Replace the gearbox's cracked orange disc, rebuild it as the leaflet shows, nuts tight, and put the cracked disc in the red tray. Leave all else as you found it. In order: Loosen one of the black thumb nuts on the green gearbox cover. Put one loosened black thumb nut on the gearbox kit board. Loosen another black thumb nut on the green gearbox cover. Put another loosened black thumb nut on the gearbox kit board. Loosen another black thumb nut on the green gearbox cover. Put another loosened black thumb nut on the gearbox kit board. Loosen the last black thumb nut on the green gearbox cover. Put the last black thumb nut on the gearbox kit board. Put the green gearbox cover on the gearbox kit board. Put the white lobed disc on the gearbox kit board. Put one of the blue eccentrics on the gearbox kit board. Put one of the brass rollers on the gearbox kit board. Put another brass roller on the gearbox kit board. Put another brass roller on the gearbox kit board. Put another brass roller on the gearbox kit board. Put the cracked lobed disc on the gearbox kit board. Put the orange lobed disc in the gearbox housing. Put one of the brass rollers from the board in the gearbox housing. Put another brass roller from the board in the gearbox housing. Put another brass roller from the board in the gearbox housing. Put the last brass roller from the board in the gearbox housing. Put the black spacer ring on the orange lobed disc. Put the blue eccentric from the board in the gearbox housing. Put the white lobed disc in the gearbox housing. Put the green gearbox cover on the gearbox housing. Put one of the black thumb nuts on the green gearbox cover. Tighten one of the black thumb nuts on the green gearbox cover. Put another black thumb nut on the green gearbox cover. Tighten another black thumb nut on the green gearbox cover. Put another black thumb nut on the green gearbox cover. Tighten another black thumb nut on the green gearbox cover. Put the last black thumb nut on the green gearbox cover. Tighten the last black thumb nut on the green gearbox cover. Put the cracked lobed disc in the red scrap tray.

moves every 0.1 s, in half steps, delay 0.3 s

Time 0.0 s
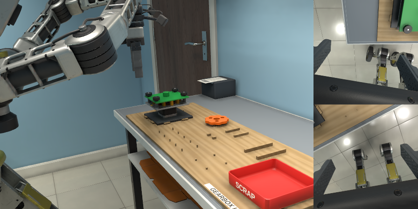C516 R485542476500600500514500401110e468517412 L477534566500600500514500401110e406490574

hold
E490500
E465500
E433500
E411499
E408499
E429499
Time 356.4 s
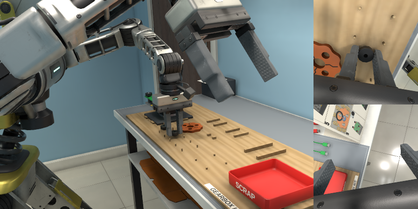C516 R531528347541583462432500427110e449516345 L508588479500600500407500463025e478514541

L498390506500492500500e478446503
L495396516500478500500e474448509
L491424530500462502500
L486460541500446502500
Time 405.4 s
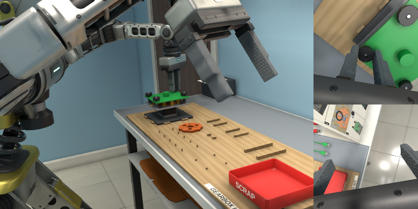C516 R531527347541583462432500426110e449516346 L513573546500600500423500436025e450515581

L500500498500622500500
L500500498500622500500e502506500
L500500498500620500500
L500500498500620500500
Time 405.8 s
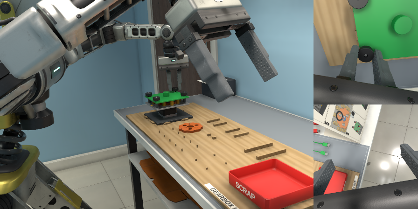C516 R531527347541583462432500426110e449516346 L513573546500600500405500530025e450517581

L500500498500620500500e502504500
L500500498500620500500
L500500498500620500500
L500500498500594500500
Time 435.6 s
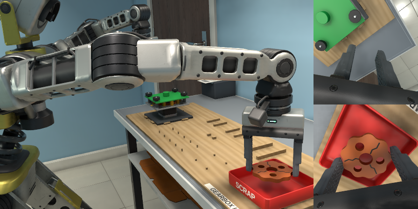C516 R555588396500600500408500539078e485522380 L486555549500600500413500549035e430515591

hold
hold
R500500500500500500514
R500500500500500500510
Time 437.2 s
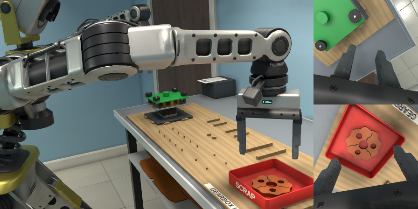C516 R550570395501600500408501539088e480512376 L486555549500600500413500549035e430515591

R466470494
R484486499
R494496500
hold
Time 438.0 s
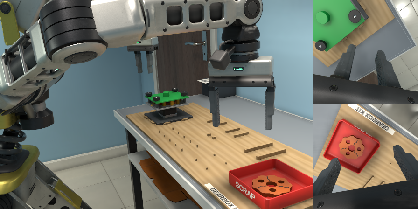C516 R539558394501600500408501540088e472506367 L486555549500600500413500549035e430515591

hold
hold
hold
hold
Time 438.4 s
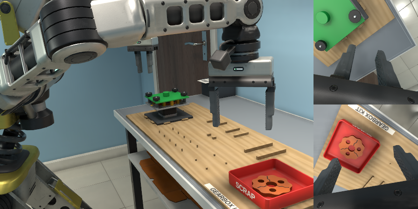C516 R539558394500600500408500539088e472506367 L486555549500600500413500549035e430515591

hold
hold
hold
hold
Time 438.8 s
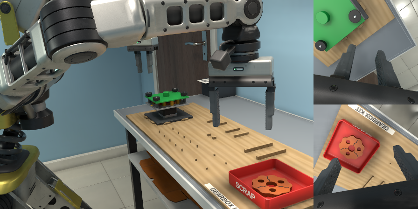C516 R539558394500600500408500539088e472506367 L486555549500600500413500549035e430515591

done
